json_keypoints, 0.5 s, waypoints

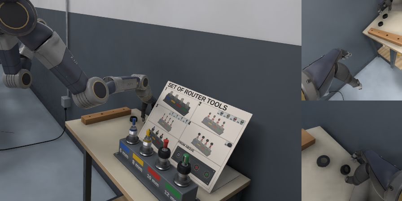R 663 -109 53, 0 0 -100, 98 18 0, 56, tips 15 12 124, 24 83 126, 6 82 125, -10 40 66, -21 39 59. L 383 340 219, 0 0 -100, -98 19 0, 96, tips 15 12 123, 21 -106 124, 4 -106 125, -13 -107 122, -28 -104 102. Base. Camera -28 -929 529, 61 72 -34, 78 -61 11
{"right": {"points": [663.3, -109.1, 172.5, 625.5, -115.7, 52.7, 700.2, -102.4, 52.4], "thumb": [15.3, 11.5, 123.9], "index": [23.6, 82.5, 125.5], "middle": [6.1, 82.2, 125.3], "ring": [-9.7, 40.3, 66.2], "little": [-21.2, 39.2, 59.4]}, "left": {"points": [383.1, 340.0, 338.9, 326.2, 350.8, 218.9, 440.0, 328.5, 218.9], "thumb": [15.0, 12.0, 123.1], "index": [21.1, -105.7, 124.2], "middle": [4.0, -106.2, 125.3], "ring": [-12.5, -106.9, 121.5], "little": [-28.1, -104.4, 102.2]}, "base": [0.0, 0.0, 0.000]}

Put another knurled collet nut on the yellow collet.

{"right": {"points": [662.7, -110.7, 136.7, 624.9, -117.2, 16.8, 699.8, -104.0, 16.6], "thumb": [15.3, 11.3, 123.9], "index": [23.3, 82.5, 124.9], "middle": [6.1, 82.4, 125.3], "ring": [-9.8, 40.3, 65.6], "little": [-21.0, 39.3, 59.4]}, "left": {"points": [383.4, 340.2, 338.8, 326.4, 350.9, 218.8, 440.2, 328.6, 218.8]}, "base": [0.1, 0.0, 0.000]}
